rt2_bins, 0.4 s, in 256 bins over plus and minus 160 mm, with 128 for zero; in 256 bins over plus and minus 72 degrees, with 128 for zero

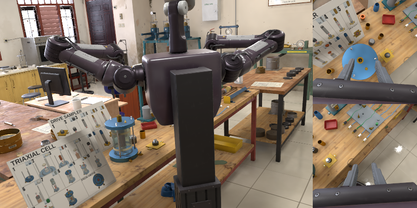R 457 -239 378, 50 0 -87, 0 -100 0, 32. L 456 249 375, 50 0 -86, 0 -100 0, 50. Base. Camera -1079 286 759, 95 -15 -28, -18 -98 -8

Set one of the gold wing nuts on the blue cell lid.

0 128 127 128 128 128 128 180 128 127 128 128 128 128 140 156 69 139
